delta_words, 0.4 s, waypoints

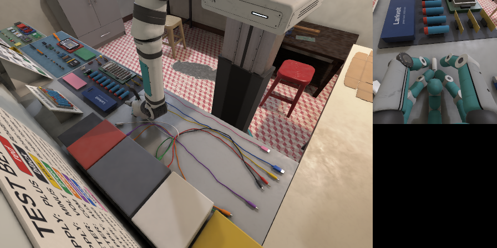R -274 648 595, -56 59 58, 75 65 7, 22, tips 0 -29 146, 28 -9 147, 5 6 146, 12 -17 93, -8 -4 146. Base. Camera 669, -2 80 60, 100 3 0

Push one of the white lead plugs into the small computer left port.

R right 6 up 1 away 24 cw 2 tipright 1 close 1t500500500i500500500m499498499r500500500l502502498 B500500500
